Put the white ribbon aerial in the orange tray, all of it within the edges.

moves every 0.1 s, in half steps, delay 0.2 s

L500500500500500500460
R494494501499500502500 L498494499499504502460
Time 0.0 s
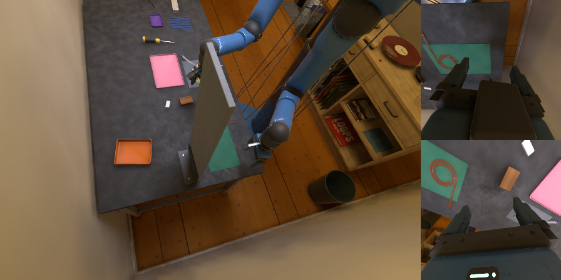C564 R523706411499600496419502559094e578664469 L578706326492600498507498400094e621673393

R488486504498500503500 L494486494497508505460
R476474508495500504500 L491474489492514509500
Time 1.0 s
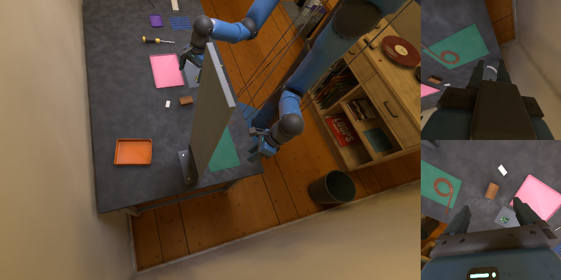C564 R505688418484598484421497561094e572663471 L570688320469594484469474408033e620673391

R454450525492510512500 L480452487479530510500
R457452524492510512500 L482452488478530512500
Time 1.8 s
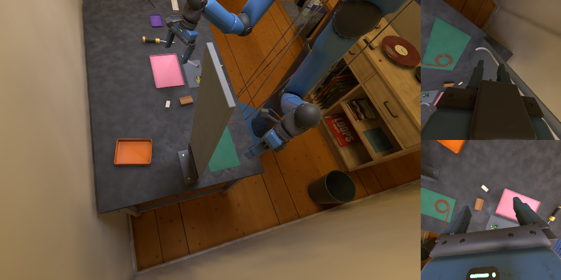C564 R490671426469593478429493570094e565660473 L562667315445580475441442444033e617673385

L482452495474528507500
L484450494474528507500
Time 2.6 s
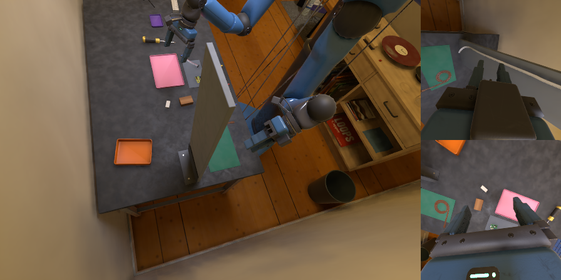C564 R490671427469593478429493570094e565660473 L554646312429564472433425498033e614671374

L484452499472524503500
L484452499470524502500
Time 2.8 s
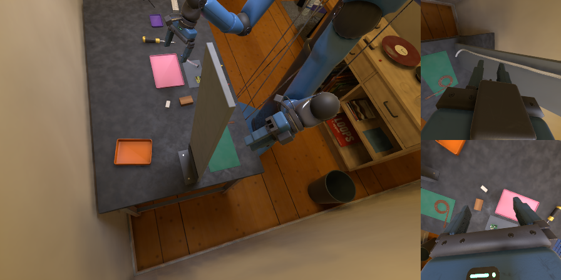C564 R490671426469593478429493570094e565660473 L552641312425560472435425513033e613671372

L484454502470524502500
L484454502470524502500
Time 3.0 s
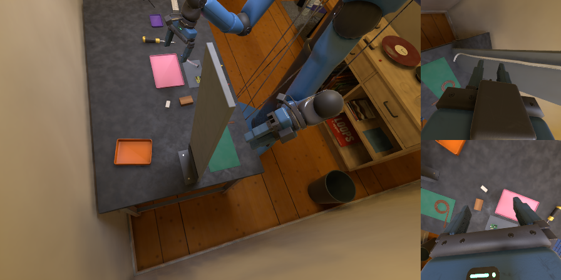C564 R490671427469593478429493570094e565660473 L551635312422557473437427528033e611670368

L484454502470524502500
L484454502469522499500
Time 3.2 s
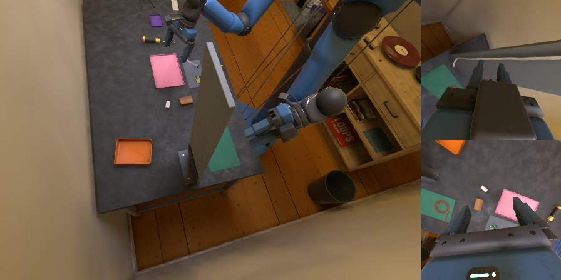C564 R490671427469593478429493570094e565660473 L549630312419553474441431541033e610669365

L485454504469522499500
L485454504468522501500
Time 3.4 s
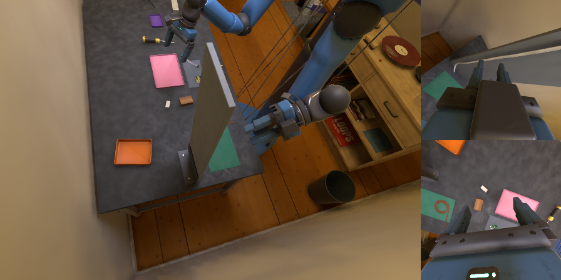C564 R490671427469593478429493570094e565660473 L547625313417550475445436554033e608667361

L485454504468522501500
L485454504469522499500
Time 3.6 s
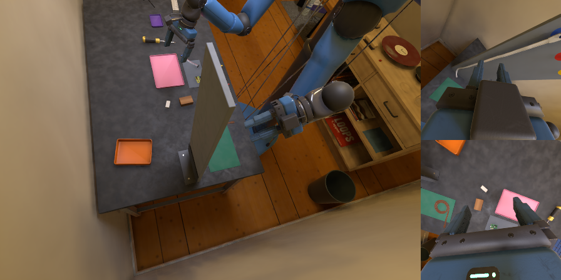C564 R490671426469593478429493570094e565660473 L545620313415547476450444566033e607666357

L487456506469522499500
L487456506468520498500
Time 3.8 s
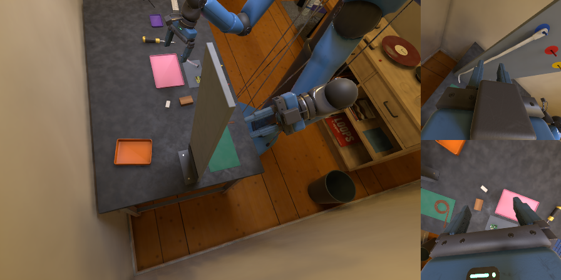C564 R490671427469593478429493570094e565660473 L544615314413545478456452576033e605664353

L486454507468520498500
L486454507468520498500
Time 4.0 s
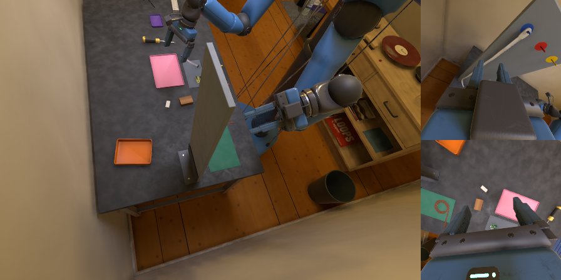C564 R490671426469593478429493570094e565660473 L542610314412543479462463585033e603661349

R500500500 L486456507468520498500
L487460508469520499500
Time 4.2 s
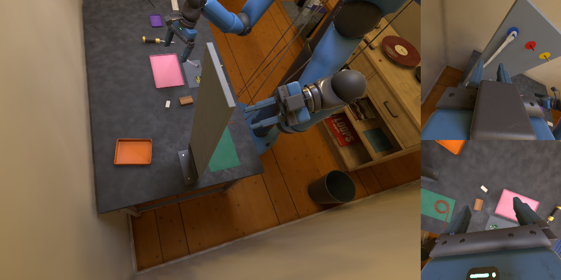C564 R490671427469593478429493570094e565660473 L541605315411541481468474591033e601658345

L489462509472518498500
L490468508477514499500
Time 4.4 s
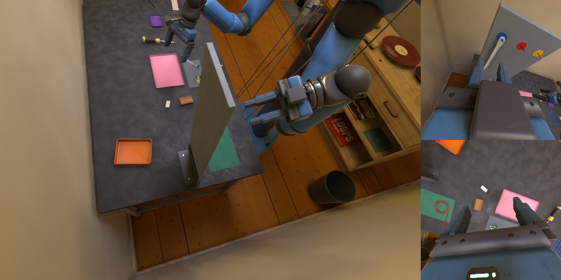C564 R490671426469593478429493570094e565660473 L539601316410540483476485596033e599656341

L494478506482510498500
L496486502488506499500
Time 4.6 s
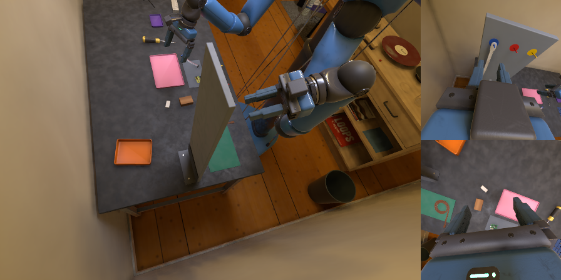C564 R490671426469593478429493570094e565660473 L538597317409539484481494598033e597653338

L499492502
hold
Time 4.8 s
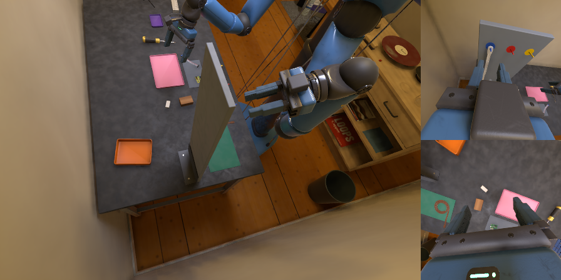C564 R490671426469593478429493570094e565660473 L537596317409538485483499599033e596652337

L500500500500500500500
L500500500
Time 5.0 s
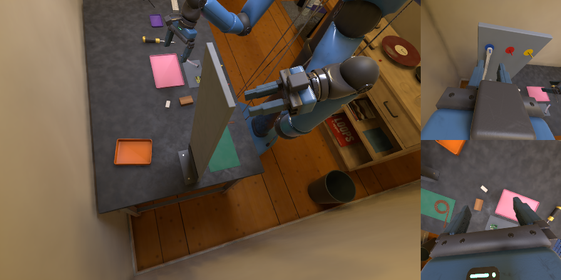C564 R490671426469593478429493570094e565660473 L537596317409538485484500599033e596652337

hold
L500498500500500500497
L492500497500496500496
L478502493499490497500
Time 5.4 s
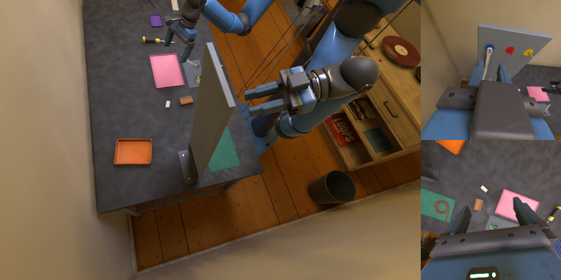C564 R490671426469593478429493570094e565660473 L537595317409538485484500599033e596652337

L469504489499488497500
L465504488501488498500
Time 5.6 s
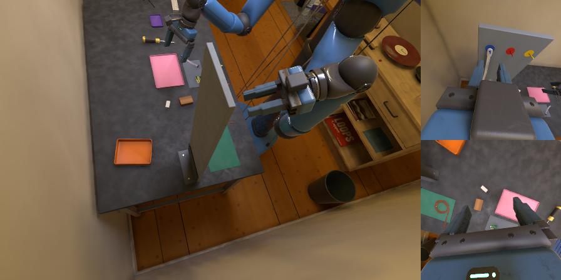C564 R490671426469593478429493570094e565660473 L535596316410539482480500598030e594652338

L468502491501490498497
L474500492
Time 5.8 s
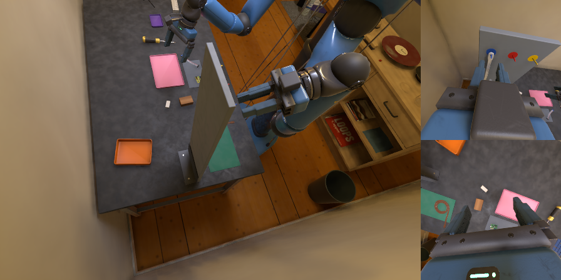C564 R490671426469593478429493570094e565660473 L531596315411540478476500597029e591652340

L480500494500498500497
L487500494500498500500
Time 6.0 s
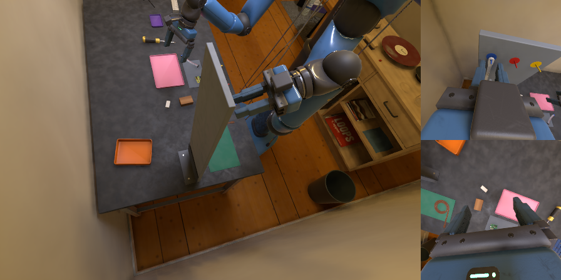C564 R489671427469593478429493570094e565660473 L528596314411540476474500597026e588651340

hold
L497498501
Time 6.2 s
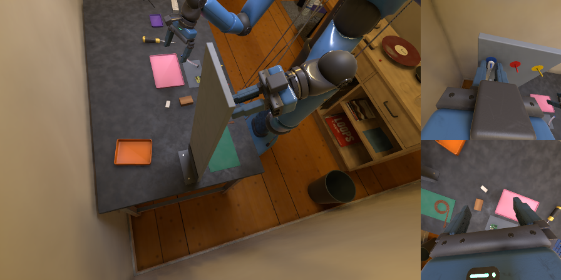C564 R490671426469593478429493570094e565660473 L526597313412540476473500596023e587651341

L499498502500500500497
hold
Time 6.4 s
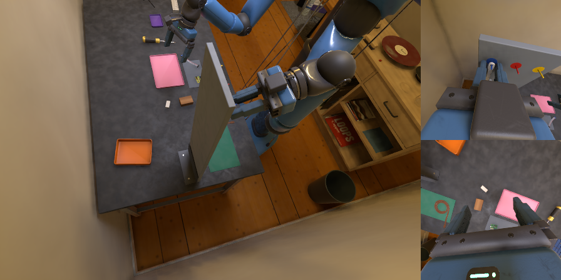C564 R490671426469593478429493570094e565660473 L526596313412540475473500596023e587651341

L502500501500500500497
hold
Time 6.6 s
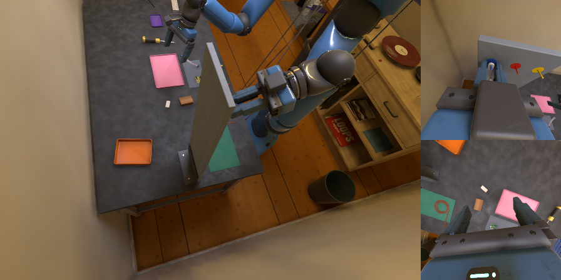C564 R490671426469593478429493570094e565660473 L526596313412540476473500596020e587651341

L500500500500500500497
hold
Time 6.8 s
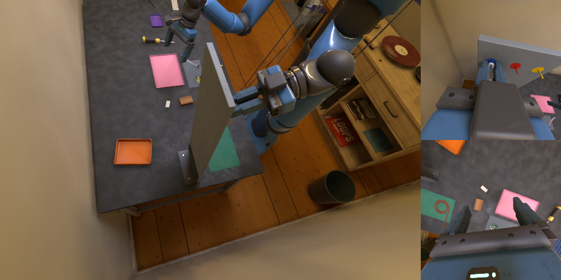C564 R490671426469593478429493570094e565660473 L526596313412540475473500596017e587651341

L500500500500500500497
hold
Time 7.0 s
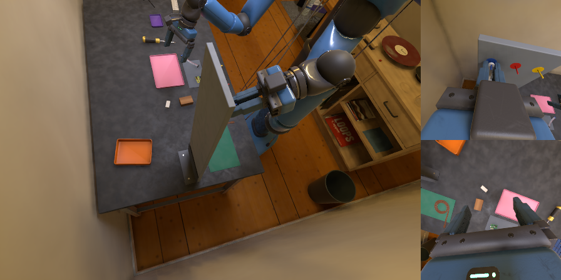C564 R490671426469593478429493570094e565660473 L526596313412540476473500596014e587651341

hold
hold
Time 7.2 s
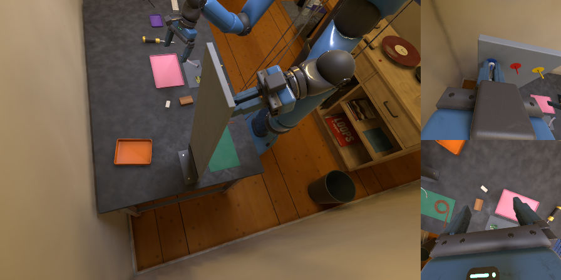C564 R490671426469593478429493570094e565660473 L526596313412540475473500596012e587651341

hold
L502500501500500500496
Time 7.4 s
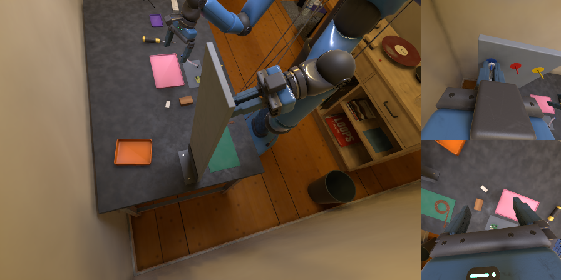C564 R490671426469593478429493570094e565660473 L526596313412540475473500596012e587651341

L502500501500500500509
hold
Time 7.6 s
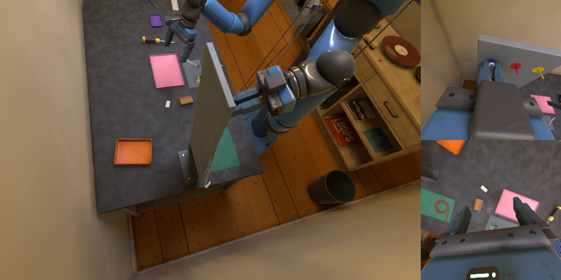C564 R490671426469593478429493570094e565660473 L526596313412540475473500596012e587651341

hold
hold
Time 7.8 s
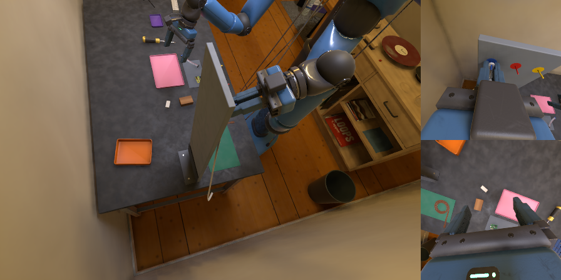C564 R490671426469593478429493570094e565660473 L526596313412540475473500596012e587651341

hold
L500500500500500500492
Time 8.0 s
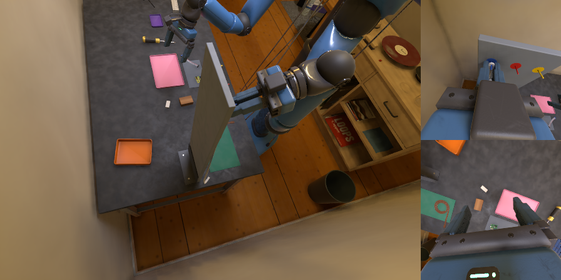C564 R490671426469593478429493570094e565660473 L526596313412540475473500596012e587651341

hold
L502498501
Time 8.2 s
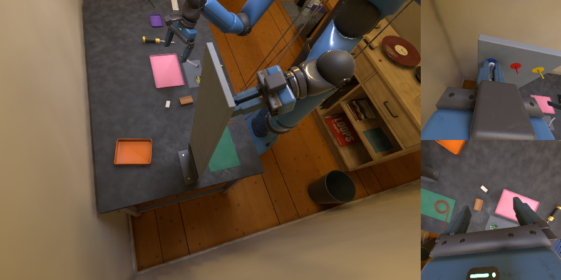C564 R490671426469593478429493570094e565660473 L526596313412540475473500596013e587651341

L503496502
L508496503
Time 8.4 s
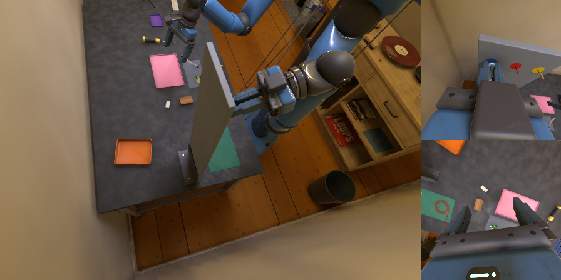C564 R490671426469593478429493570094e565660473 L526596313412540475473500596012e587651341

L512496503
L517494504
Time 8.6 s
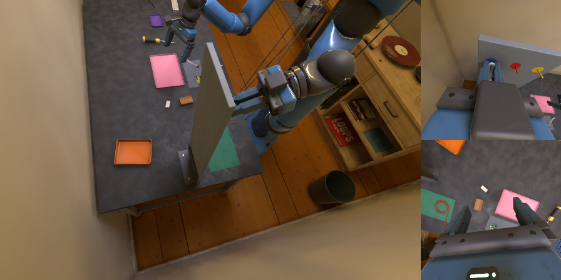C564 R490671426469593478429493570094e565660473 L527596314412540475473500596012e587651341

L520494506
L523496508500502500500
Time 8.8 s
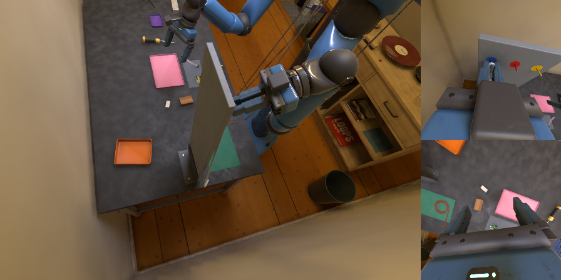C564 R490671426469593478429493570094e565660473 L528596314412540475473500596012e588651340

L524496511502504501500
L519496515502506501500
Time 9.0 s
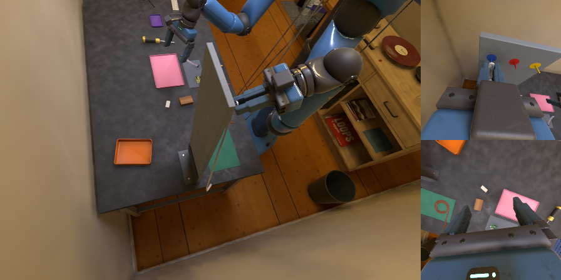C564 R490671426469593478429493570094e565660473 L531595315412540476473500596012e589651339

L512496518503508502500
L506498521505510503500
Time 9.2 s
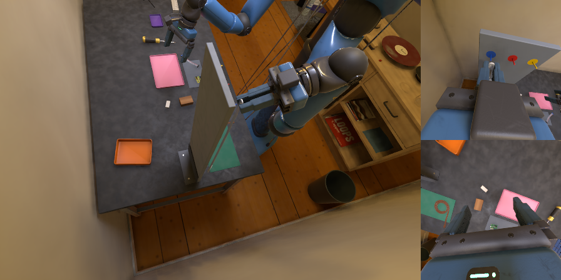C564 R490671426469593478429493570094e565660473 L533595316411540478476499597012e591651338

L503498524507512504500
L501498527508516506500
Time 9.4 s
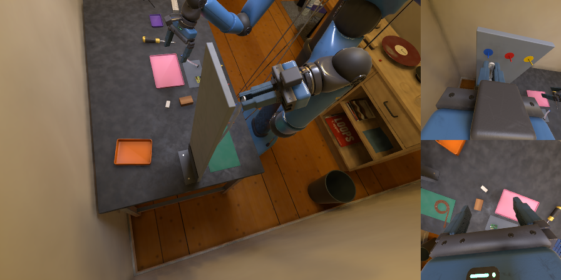C564 R490671426469593478429493570094e565660473 L534595319410539482479497598012e592651338

L498498532508520506500
L497500537511524505500
